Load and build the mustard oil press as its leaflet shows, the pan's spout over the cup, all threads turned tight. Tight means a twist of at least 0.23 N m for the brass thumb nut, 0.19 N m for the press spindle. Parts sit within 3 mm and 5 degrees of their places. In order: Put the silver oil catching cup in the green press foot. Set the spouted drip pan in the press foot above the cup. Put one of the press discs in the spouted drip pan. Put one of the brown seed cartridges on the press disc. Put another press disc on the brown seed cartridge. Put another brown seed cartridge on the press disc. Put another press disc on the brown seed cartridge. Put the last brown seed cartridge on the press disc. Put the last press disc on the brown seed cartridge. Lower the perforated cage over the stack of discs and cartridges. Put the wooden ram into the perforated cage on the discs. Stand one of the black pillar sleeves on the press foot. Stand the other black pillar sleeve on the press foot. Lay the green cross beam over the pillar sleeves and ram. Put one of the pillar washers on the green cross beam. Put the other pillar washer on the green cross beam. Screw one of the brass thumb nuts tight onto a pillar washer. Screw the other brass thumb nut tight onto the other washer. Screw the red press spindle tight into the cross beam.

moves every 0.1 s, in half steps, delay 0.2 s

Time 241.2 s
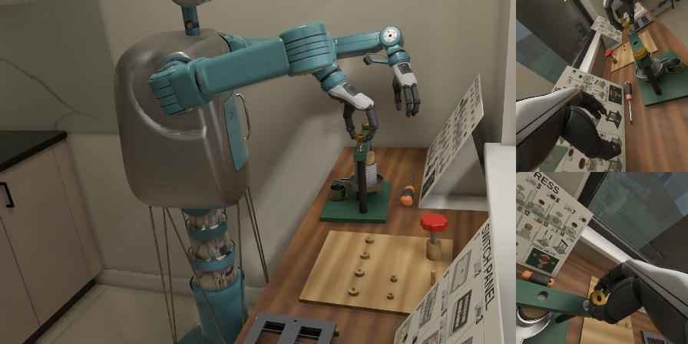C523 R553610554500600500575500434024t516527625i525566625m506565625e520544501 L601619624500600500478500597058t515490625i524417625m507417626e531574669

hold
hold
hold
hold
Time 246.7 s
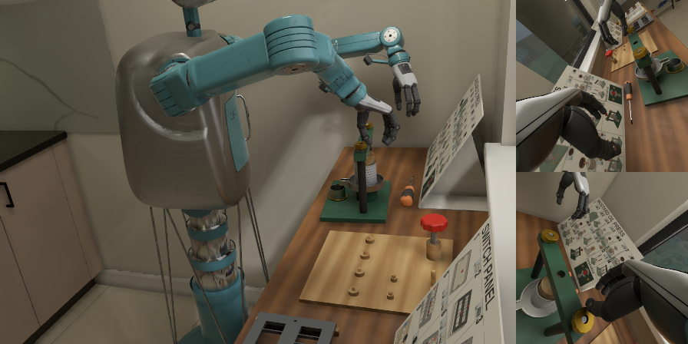C523 R563615553500600501597499525024t524534622i524573626m507573625e511538486 L601619625500600500478500597058t515490625i524417625m507417626e531575670

R464508518499458502500t491480503
R466506526499458502500t497480503
R475502534500458500500t503484502
R482500538502458501500t508492501
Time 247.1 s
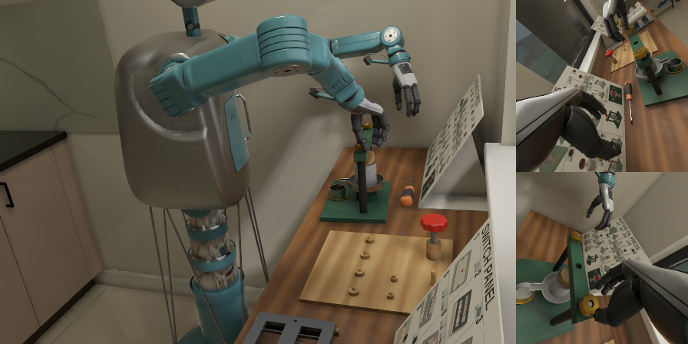C523 R557616555500600500583500555038t504520623i524573626m507573625e508537481 L601619624500600500478500597058t515490625i524417625m507417626e531575669

R494500536502460501500t511498501
R505500531503460499500t512504501e512512512
R512500523501460498500t510510500e512530503
R517500515500458500500t505515500e511538497
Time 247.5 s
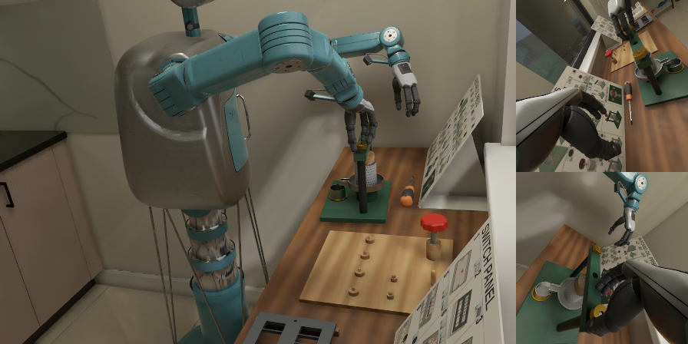C523 R555616561500600500564500577054t513504625i524573626m507573625e510537484 L600618624500600500478500597058t515490625i524417625m507417626e531575669

R521498504500458500500t500518499
R525498494501458498500t496518499
R521500485501458498500t493515499
R518500478502458497500t488513499
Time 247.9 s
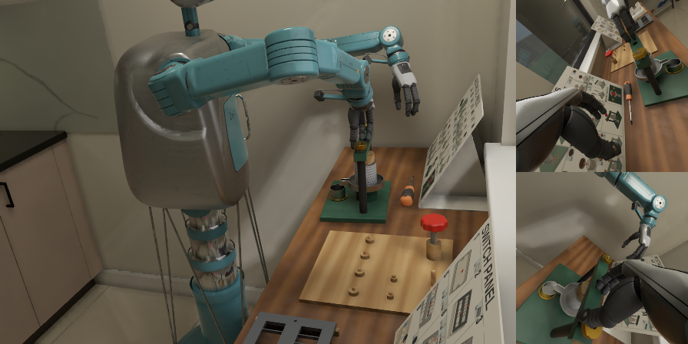C523 R556616563499600500540501592043t531515624i524573626m507573625e512545483 L600618625500600500478500597058t515490625i524417625m507417626e531574670

R508502472501456498500t484505500
R490506470500456500500t484494502
R475506476500456500500t483487503
R469506479500460500500t487480504e497514493
